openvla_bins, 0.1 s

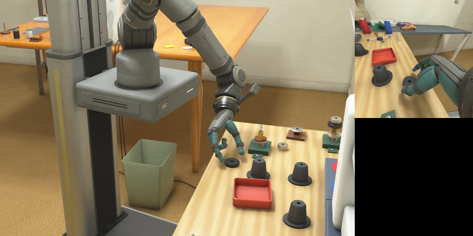R 129 87 1141, 37 91 -20, -82 22 -52, 33, tips 13 8 105, 13 70 105, 6 37 62. Base. Camera 544, 0 -92 -38

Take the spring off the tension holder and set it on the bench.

129 118 126 128 127 128 103 128 128 128 128 128 128 128 128 128 128 128 128
